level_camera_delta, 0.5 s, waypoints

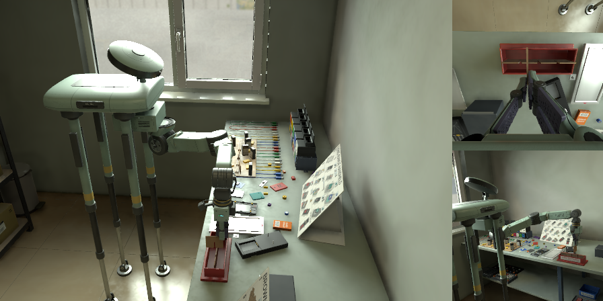R -14 889 1058, -1 100 1, 8 -1 100, 2. Base. Camera 1809, 0 46 89, 100 0 0

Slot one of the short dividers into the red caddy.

R501511481498501499498 B500500500
